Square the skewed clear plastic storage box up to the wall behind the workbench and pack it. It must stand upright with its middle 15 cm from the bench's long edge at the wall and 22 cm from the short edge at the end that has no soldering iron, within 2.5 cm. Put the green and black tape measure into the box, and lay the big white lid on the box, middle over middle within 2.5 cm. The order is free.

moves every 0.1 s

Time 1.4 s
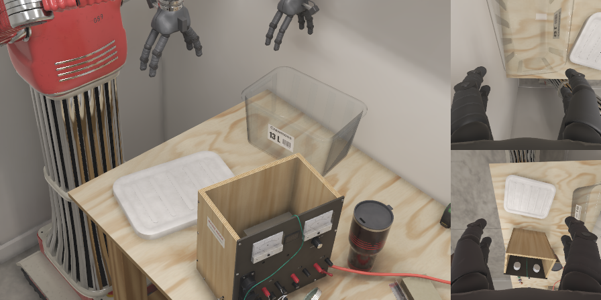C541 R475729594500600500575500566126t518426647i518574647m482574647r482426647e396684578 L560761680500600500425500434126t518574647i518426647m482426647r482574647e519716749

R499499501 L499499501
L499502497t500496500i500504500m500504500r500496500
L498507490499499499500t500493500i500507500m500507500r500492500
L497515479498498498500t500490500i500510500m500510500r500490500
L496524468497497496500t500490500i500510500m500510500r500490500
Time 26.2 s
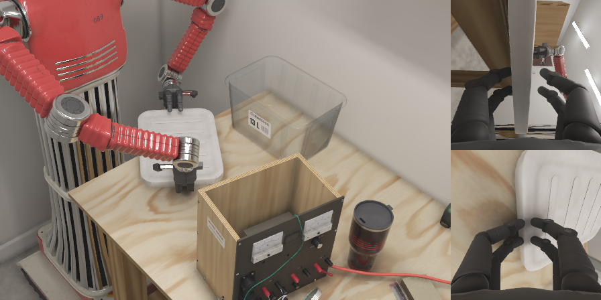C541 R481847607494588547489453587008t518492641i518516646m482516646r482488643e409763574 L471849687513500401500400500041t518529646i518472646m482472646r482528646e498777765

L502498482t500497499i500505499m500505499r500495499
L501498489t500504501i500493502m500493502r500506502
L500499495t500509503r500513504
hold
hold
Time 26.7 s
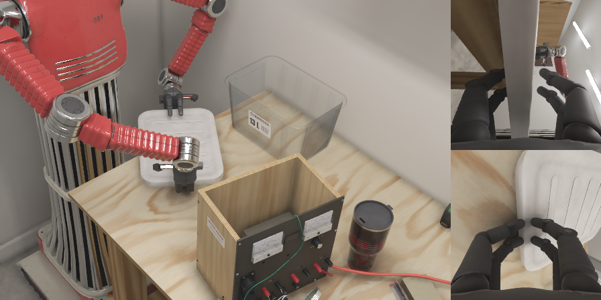C541 R481847607494588547489453587008t518492641i518516646m482516646r482488643e409763574 L472849683513500401500400500044t518530647i518470646m482470647r482530646e499778764

Lm500499500
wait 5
Rt500521488i500457469m500458469r500538473 Lt500496500i500503500m500503500r500497500
Rt500500499i500481489m500481489r500514492 L500499501t500495500i500505500m500505500r500495500
Rt500474506i500516501m500516501r500480503 Lt500495500
Rt500464505i500529501m500529501r500467503 Lt500495500i500505500m500505500r500495500
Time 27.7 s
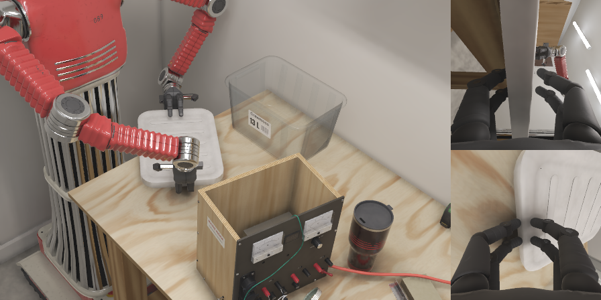C541 R481847607494588547489453588026t518477645i518519645m482519645r482481645e409763574 L472849683513500401500400500034t518525647i518474646m482474647r482525646e499778764

Rt500465503i500535501m500535501r500463502 Lt500495500i500504500m500505500r500495500
Rt500480500i500521500m500521500r500479500 Lt500495500i500504500m500505500r500495500
Rt500484501i500507500m500507500r500487500 Lt500495500i500504500m500505500r500495500
R499503497t500486500r500489500 Lt500495500i500504500m500505500r500495500
Rt500485501r500489501 Lt500495500i500504500m500505500r500495500
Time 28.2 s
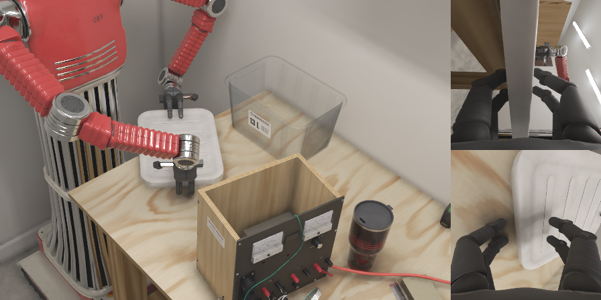C541 R481846608494588546489453588070t519460645i518546647m482546647r482459646e409762574 L472849683513500401500400500020t518517647i518480646m482482647r482518646e499778764

Rt500484501i500499500m500499500r500488501 Lt500495500i500504500m500505500r500495500
Lt500495500i500504500m500505500r500495500
Rt500485500r500489500 Lt500495500i500504500m500505500r500495500
Rt500485500r500489500 Lt500495500i500504500m500505500r500495500
Rt500484500 Lt500495500i500504500m500505500r500495500
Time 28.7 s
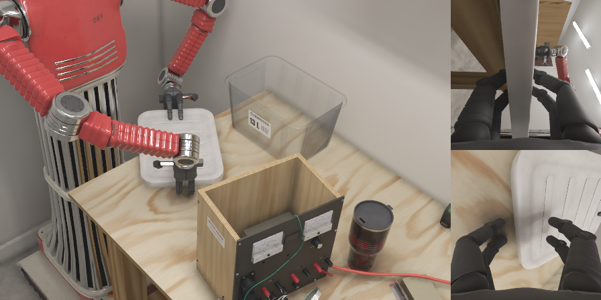C541 R481845608494589546489453588072t519458646i518545647m482545647r482457647e409761574 L472849683513500401500400500007t518509647i518486646m482489647r482511647e499778764

Rr500488500 Lt500495500i500504500m500505500r500495500
Rt500483500 Lt501500500i500504500m500505500r500495500
Rt500498500i500488499m500488499r500507499 Lt500501499i500504500m500501500r500495500
R499506496t500512499i500473496m500473496r500525496 L500499499i500505500r500500499
R499505497t500524495i500461490m500461490r500539490 Li500505500r500500499
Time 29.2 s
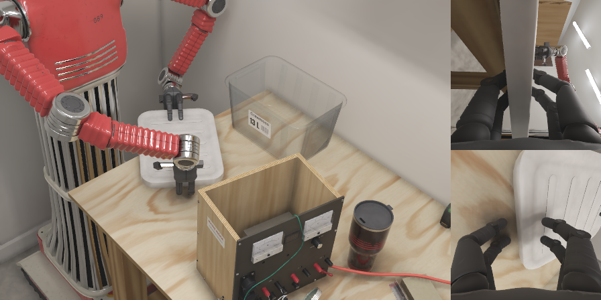C541 R481846607494589546489454588047t518465646i518528645m482528645r482470645e409762574 L472849683513500401500400500002t518509646i518491647m482491647r482508647e499778764

Rt500497501i500507501m500507501r500495501 Lt500499500i500501500m500503499r500497499
R499497502t500486502i500523504m500523504r500478504e501496499 Lt500485492i500521488m500523487r500475487
R499494501t500482502i500528504m500528504r500473504 Lt500471482i500539471m500541470r500458470
R500490498t500487500 Lt500464472i500548455m500549454r500450453
R500482496t500490500i500505500m500505500r500494500 Lt500466474i500547456r500451454
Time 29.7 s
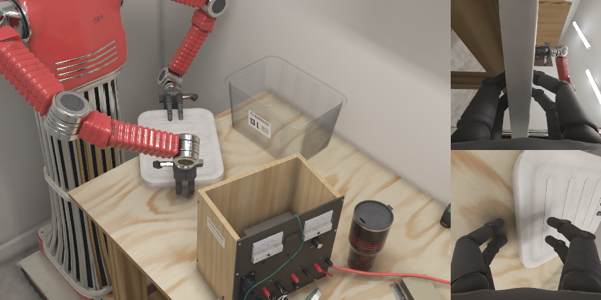C541 R481844607494588546489453588073t518455646i518544646m482544646r482456646e409760573 L472849683513500401500400500000t518506645i518494645m482493646r482505646e499778764

R497471494501502499500t500497500 Li500547457m500548456
R491462488504506497500t500501500r500499500
R484462482507511496500e464482466
R479469479508514495500
R477476480509514495500
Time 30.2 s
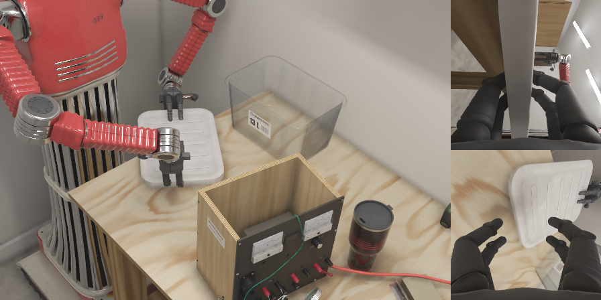C541 R474826599509584554500445584075t518454646i518545647m482545647r482455647e395752559 L472849683513500401500400500000t518505645i518494645m482493646r482505646e499778764

R477477479510515494500
R477479480510515494500
R476479480510515495500e448497482
R476479479510515495500
R477479479510516494500
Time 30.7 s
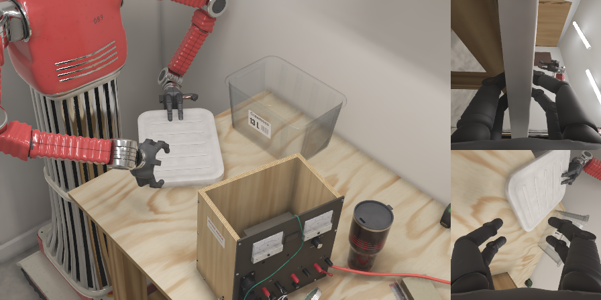C541 R463815588534571562516431570075t518454646i518545647m482545647r482455647e367751548 L472849683513500401500400500000t518505645i518494645m482493646r482505646e499778764

R477478479510516494500
R476478480509515494500
R477479481509515494500
R477480481510515494500e452499503
R477479480510515494500
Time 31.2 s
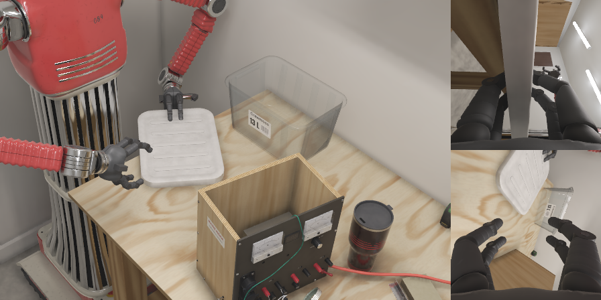C541 R451803577559554559525417550075t518454646i518545647m482545647r482455647e339751547 L472849683513500401500400500000t518505645i518493645m482493646r482505646e499778764

R477478480510515494500
R477479481509515495500
R477479480509515495500
R477479481509515494500
R477479481510515494500
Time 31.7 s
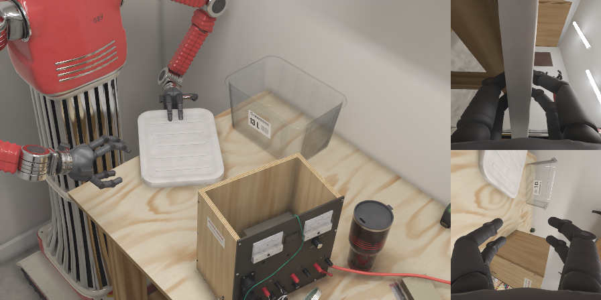C541 R440793567578540549528409530075t518454646i518545647m482545647r482455647e316750552 L472849683513500401500400500000t518505645i518494645m482493646r482505646e499778764

R477479481510515494500
R478479481509515494500e465498518
R482482485507513495500e472499516
R487488489505509496500e482498511
R493493494503505498500e491499506
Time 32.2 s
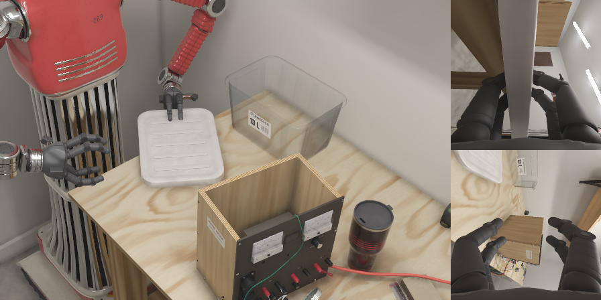C541 R430783557591525532524403509075t518454646i518545647m482545647r482455647e300749560 L472849683513500401500400500000t518505645i518493645m482493646r482505646e499778764

R498496498
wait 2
Lt500467476i500547458m500548455r500452453
L500497500499500500500
L500494500498500500500
L500488499495500499500
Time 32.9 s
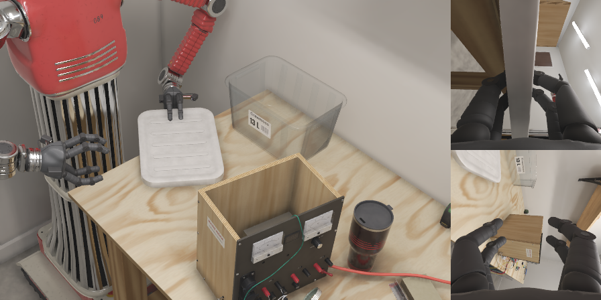C541 R430783557592525531524403508075t518454646i518545647m482545647r482455647e299749561 L472849683513500401500400500000t518505645i518493645m482493646r482505646e499778764

L500481499491500498500
L500475497488500498500
L500470495487500499500
L500466491486500498500i500546459m500548457r500451453
L501466487487499498500
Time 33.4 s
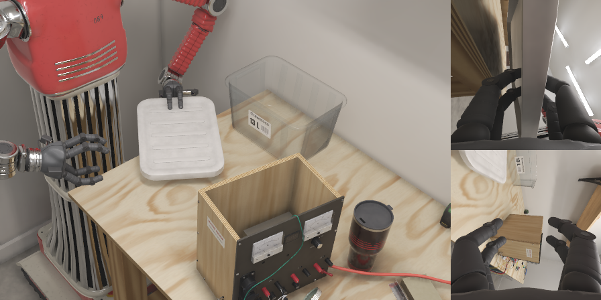C541 R430783557592525531524403508075t518454646i518545647m482545647r482455647e299749561 L472834680512479403497402521000t518506645i518494645m482494645r482506646e500777764

L501468485489499499500
L500470483491499499500
L500475485493499499500
L501484490495500499500
L501490495496500499500
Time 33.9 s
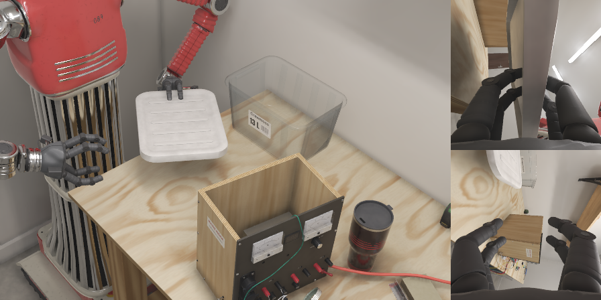C541 R430783557592525531524403508075t518454646i518545647m482545647r482455647e299749561 L472820673514466407496406533000t518506645i518494645m482494645r482506646e501776763

hold
Lt500466474i500545460m500547457r500451451
hold
hold
L499495497
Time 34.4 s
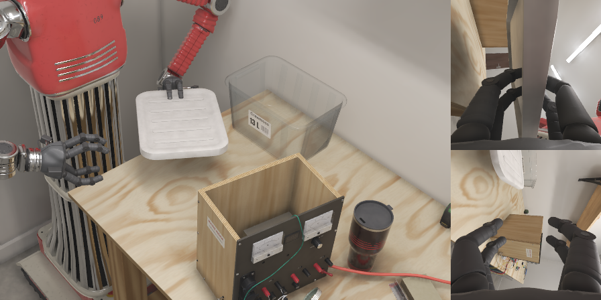C541 R430783557592525531524403508075t518454646i518545647m482545647r482455647e299749561 L472819672514465407495406535000t518506645i518494645m482494645r482506646e501776763

L500490493498499500500e503500496
L501483487497498499500
L501476480496497499500
L502467473495496499500
L503462468494496499500
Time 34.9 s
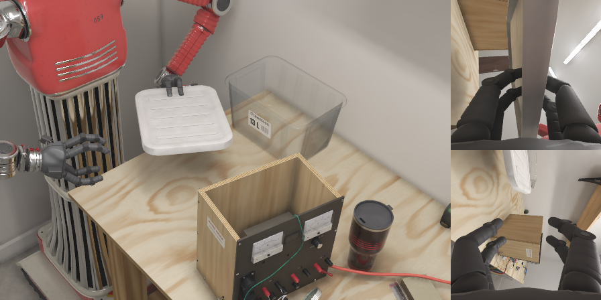C541 R430783557592525531524403508075t518454646i518545647m482545647r482455647e299749561 L473809664517461410493408539000t518506645i518494645m482494645r482506646e503776761

L507459466495495499500
L513459467496494499500
L521460469497494500500
L528463471499493500500
L534466474500492500500i500545461m500547458r500450450e512490493
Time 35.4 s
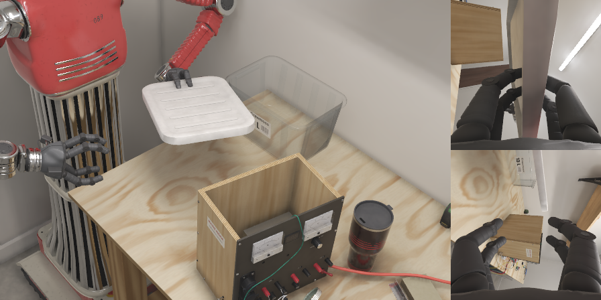C541 R430783557592525531524403508075t518454646i518545647m482545647r482455647e299749561 L481790648526456414488410542000t518506645i518494645m482494645r482506646e506775757

L539469477501492501500e513487493
L544471479502493501500
L544473481502493502500
L545474482502492502500
L546474481503492502500
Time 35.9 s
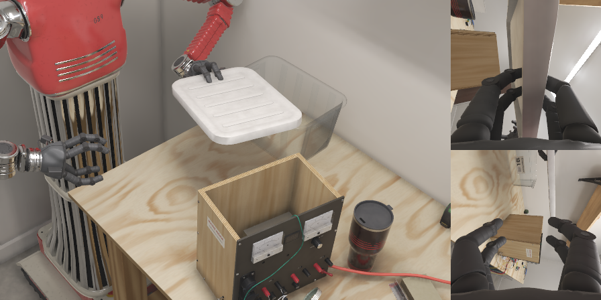C541 R430783557592525531524403508075t518454646i518545647m482545647r482455647e299749561 L506774634540461417485408536000t518506645i518494645m482494645r482506646e512767754

L546475482503492501500
L546475482503492501500
L548475482503492502500
L547477482503492502500
L548479481503493503500e510492486
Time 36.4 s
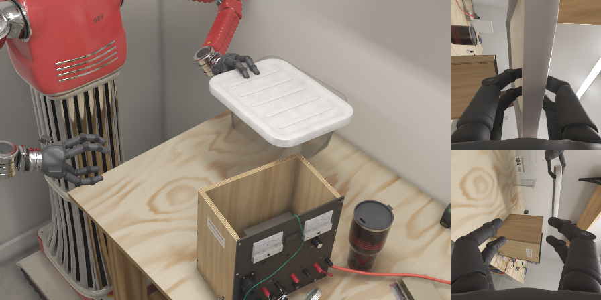C541 R430783557592525531524403508075t518454646i518545647m482545647r482455647e299749561 L531761624552468421484405527000t518506645i518494645m482494645r482506646e516763749

L549480481504493503500
L550482481504493504500i500545462r500450449
L550484482505493505500
L551486482505494505500
L551489482505494506500
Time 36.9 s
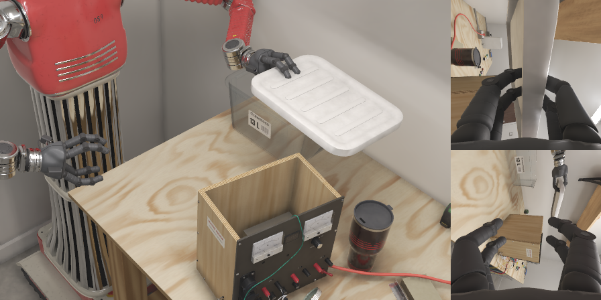C541 R430783557592525531524403508075t518454646i518545647m482545647r482455647e299749561 L558753613563480425489402517000t518506645i518494645m482494645r482506646e521760740

L553490481505494507500
L551492482505495507500
L553494482506495507500
L553496482506496508500
L553497482506496508500
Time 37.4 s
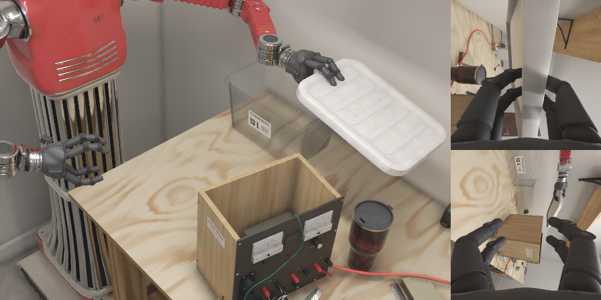C541 R430783557592525531524403508075t518454646i518545647m482545647r482455647e299749561 L586750603571498429503400506000t518506645i518494645m482494645r482506646e526756724

L552497482506495508500
L551496482506495508500
L549496483505496508500
L543496487505496506500i500545463m500547459r500450448
L534496490504497505500
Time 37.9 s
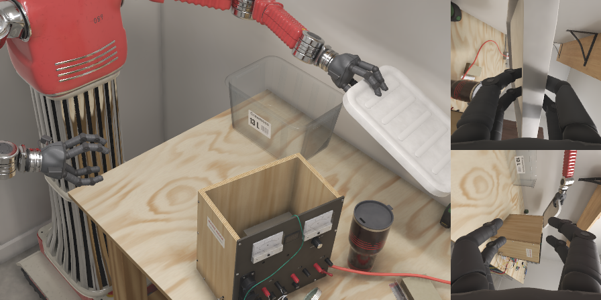C541 R430783557592525531524403508075t518454646i518545647m482545647r482455647e299749561 L612750593575515435517402496000t518506645i518494645m482494645r482506646e528744703

L523497494503498503500
L514497497501498502500
L507498500
hold
L500498502500499499500
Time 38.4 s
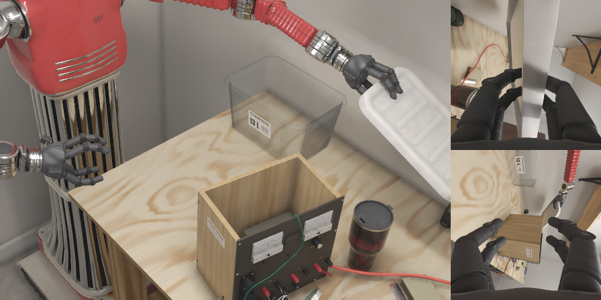C541 R430783557592525531524403508075t518454646i518545647m482545647r482455647e299749561 L619749590575521437522403494000t518506645i518494645m482494645r482506646e527740694

hold
L500498501500500499500
L500498501
hold
Lt501465473i500544464r500450447
hold
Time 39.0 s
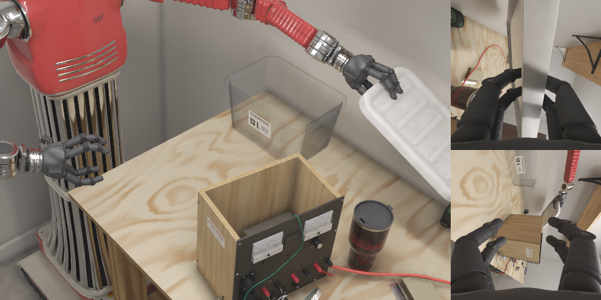C541 R430783557592525531524403508075t518454646i518545647m482545647r482455647e299749561 L619749591575521438521403493000t519506645i518494645m482494645r482506646e527740694

L499497502
hold
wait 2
R499499501
R499502501e499509501 L499500500e500502500
R499508501e499520503 L499507501e500509500
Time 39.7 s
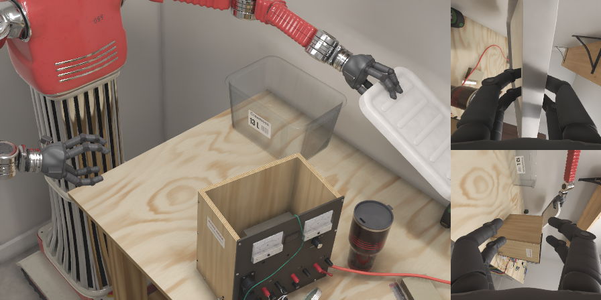C541 R430783557592525531524403508075t518454646i518545647m482545647r482455647e299750561 L619750591575521438521402493000t519506645i518494645m482494645r482506646e527740694

R499515501e499528504 L499515501e500517500
R499521500e500532504 L500520501e500521500
R500523501e500533503 L500522501e500523500
R500518501e500528503 L499518500e501521500
R499515501e499525502 L499513501e501519500
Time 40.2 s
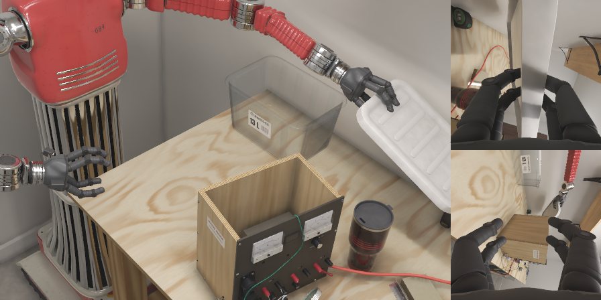C541 R430794557592525531524403508075t518454646i518545647m482545647r482455647e299766563 L620761591575521438521403493000t519506645i518494645m482494645r482506646e527750694

R499517501e499527502 L499516501e501521500
R499519501e500529503 L499518501e501522501
R499518501e500528503 L499518500e501521501
R499516501e500527502 L500515501e501520501
R499519501e500531503 L499518502t500465473i500544465m500547460r500450446e501523501
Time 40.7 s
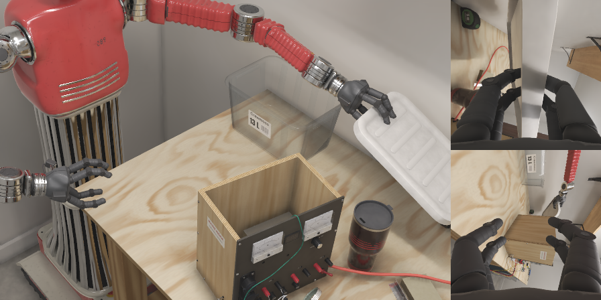C541 R430805557591525532524403508075t518454646i518545647m482545647r482455647e299781565 L619771591575521438521403493000t519506645i518494645m482494645r482506646e527760695

R500518501e501531503 L499517501e501522501
R500518500e501531503 L500516501e501522500
R499518501e501533504 L500516501e502522501
R499518501e501536506 L499516501e502523501
R499515501e502537507 L499513501e502521501
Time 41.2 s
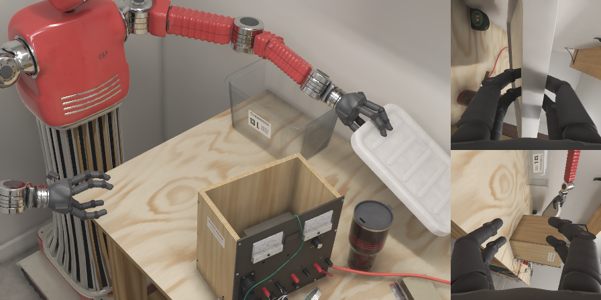C541 R430814557591525532524403508075t518454646i518545647m482545647r482455647e299798567 L620781591575521438521403493000t519506645i518494645m482494645r482506646e528772695

R499508501e503534507 L499507501e502515501
Re503524506 L499499501e501507501
R499499501500500499500
L499497501
hold
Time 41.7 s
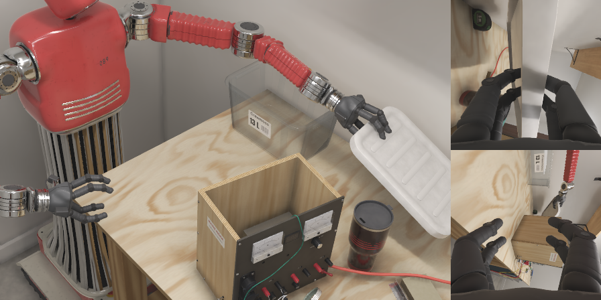C541 R430818557592525531523403508075t518454646i518545647m482545647r482455647e300808569 L619784591576521438521402493000t519506645i518494645m482494645r482506646e529775696

hold
L502501501i500544466r500450445
L504503501500499500500
L508509501500499502500
L511514500500499502500
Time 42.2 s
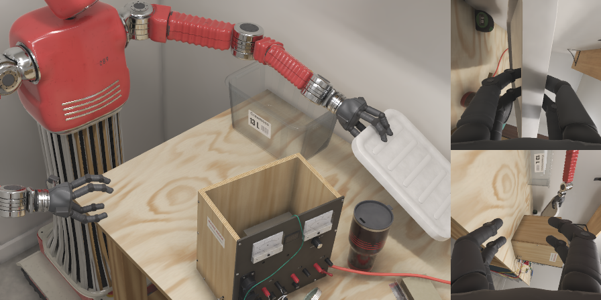C541 R430818557592524531523403508075t518454646i518545647m482545647r482455647e300808569 L621787591576522438523403493000t519506645i518494645m482494645r482506646e528776693

L510518500500499502500
L507521499501499502500
R499498501 L504521499501499503500
L501520499502499503500
L499516501503500504500
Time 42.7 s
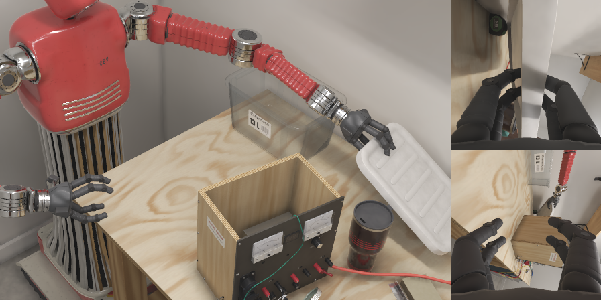C541 R430818557592525531523403508075t518454646i518545647m482545647r482455647e300808569 L625799590575528440529405491000t519506645i518494645m482494645r482505646e527778687

L497512503505501506500
L496510505506501508500
L495510505506501509500
L494508507506501508500
L492504509505501507500
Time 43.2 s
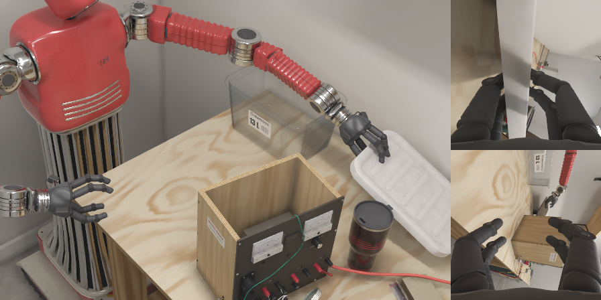C541 R430818557592525531523403508075t518454646i518545647m482545647r482455647e300808569 L623806592569545443541411480000t519505644i518493646m482492646r482504645e526775686

L490502511505501505500t500467475i500545464
L490500511505501505500
L490499510505501504500
L490499508505500504500i500545463m500549457r500452447
L492499505504500503500
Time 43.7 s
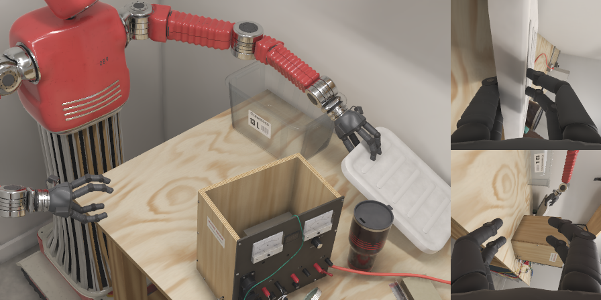C541 R430818557592525532523403508075t518454646i518545647m482545647r482455647e300808569 L618808597565555447547417471000t518505644i518493646m482492646r482504645e528773692

L495499504
L497500503501500502500
hold
hold
hold
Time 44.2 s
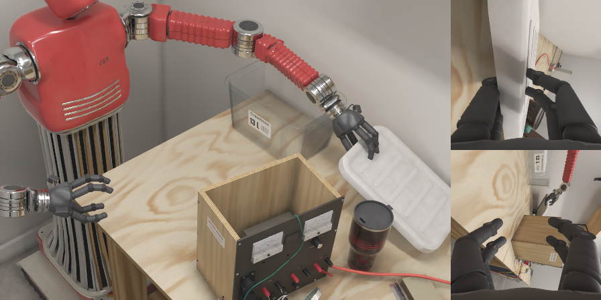C541 R430818557592524531523403508075t518454646i518545647m482545647r482455647e300808569 L617808598564556448547417470000t518505644i518493646m482492646r482504645e528773693

L497499503
L494499505
L490499507r500452448
L487498509
L486498510
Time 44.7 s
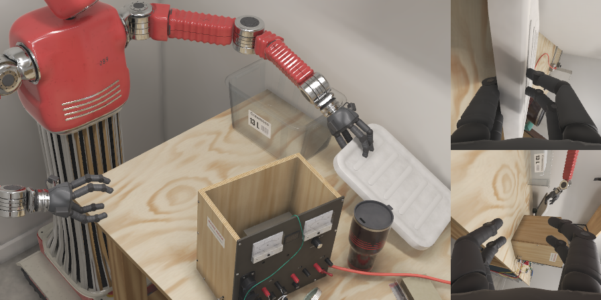C541 R430818557592525532523403508075t518454646i518545647m482545647r482455647e300808569 L613808601565556448547417470000t518505644i518493646m482492646r482504645e529773699

L487498510
L487499509
L487499509
L489499507
L492499506t500468476m500549456r500452449
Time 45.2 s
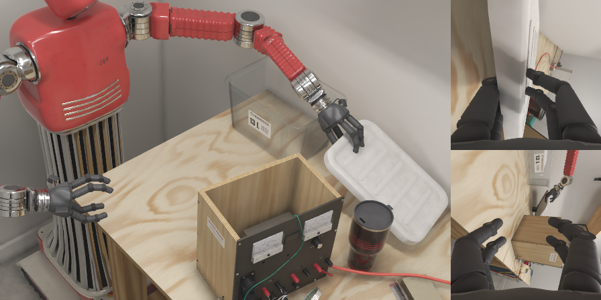C541 R430818557592524532523403508075t518454646i518545647m482545647r482455647e300808569 L607808605564556448547417470000t518505644i518493646m482492646r482504645e530773707

L495499503
hold
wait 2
L498498502501500502500
L497497504501501503500
L496495507502502503500
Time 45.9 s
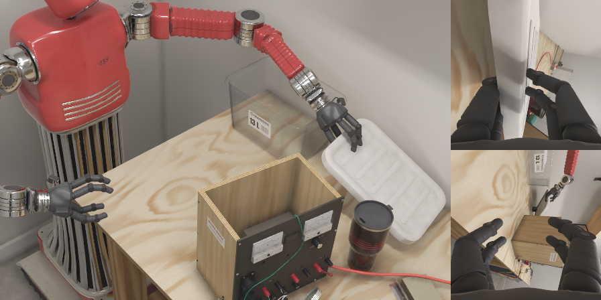C541 R430818557592524531523403508075t518454646i518545647m482545647r482455647e300808569 L606808606564557448548418469000t518505644i518493646m482492646r482504645e530772709

L495493509502503504500
L494492512502504504500
L493490514503505505500i500546462m500549455
L491488516504506506500
L489487518505507506500
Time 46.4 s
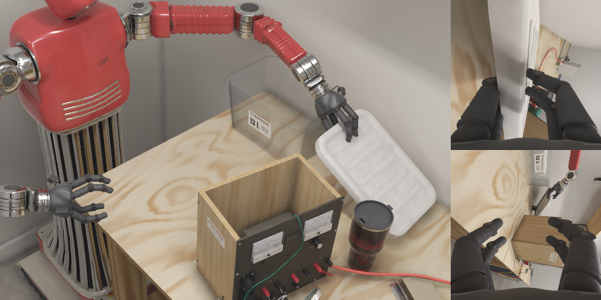C541 R430818557592524532523403508075t518454646i518545647m482545647r482455647e300808569 L602803613555563445549422460000t518505644i518493646m482492646r482504645e530770716

L487487519505508506500
L486486518505508506500
L484486517505507506500
L482486515505507506500
L482487512505506505500
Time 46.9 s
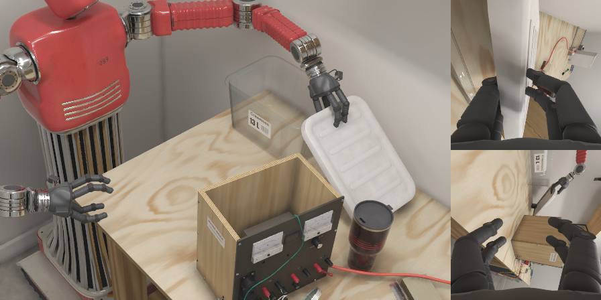C541 R430818557592524532523403508075t518454646i518545647m482545647r482455647e300808569 L594797622543571444548429447000t518505644i518493646m482492646r482504645e529767725

Re500500500 L482489510505505505500e498491506
L484491507504504505500t500468477m500550454r500452450
L486492505503503504500
L490495504503502503500
L494496503502502503500
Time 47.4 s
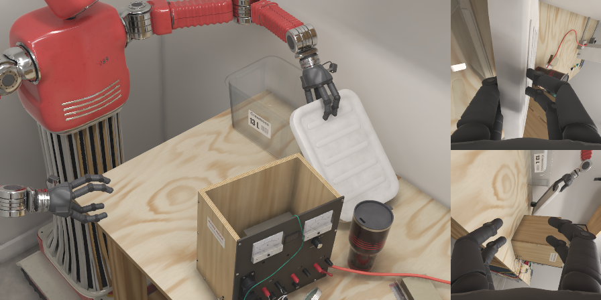C541 R430818557592524531523403508075t518454646i518545647m482545647r482455647e300808569 L587793624537576446547435441000t518505644i518493646m482492646r482504645e529764728

hold
hold
L499498501
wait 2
L498498502
L496497503501501501500
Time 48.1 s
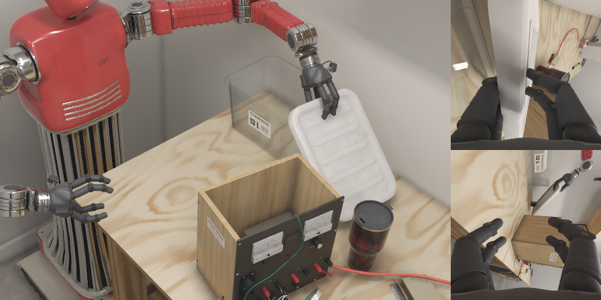C541 R430818557592525531523403508075t518454646i518545647m482545647r482455647e300808569 L586793625535576446547435440000t518505644i518493646m482492646r482504645e528764728

L493496504501502502500
L490496506502503502500i500546461m500550452r500452451
L487495508502504502500
L483493509503506503500
L480492509504506504500
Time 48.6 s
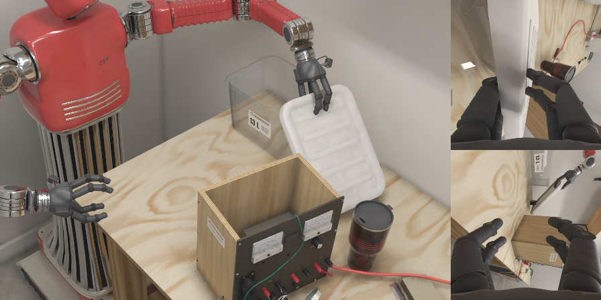C541 R430818557592525532523403508075t518454646i518545647m482545647r482455647e300808569 L580791628530579446544439434000t518505644i518493646m482492646r482504645e528763732

L477490507504507504500
L476490504505507504500
L475489501506506504500
L476488498506505503500
L477489496505504503500
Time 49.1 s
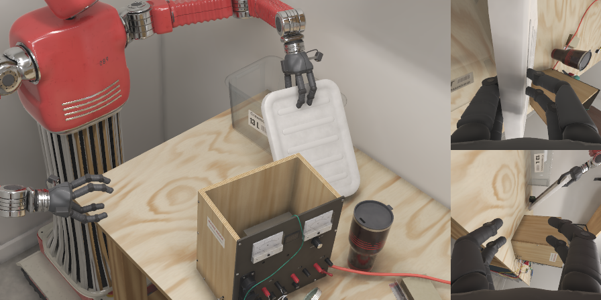C541 R430818557592524531523403508075t518454646i518545647m482545647r482455647e300808569 L567787629520585452539448424000t518505644i518493646m482492646r482504645e528761731

L481491496504503502500
L485493497503502502500
L489495497
L493496498t500469478r500452452e500496498
L497497500500500501500e499495501
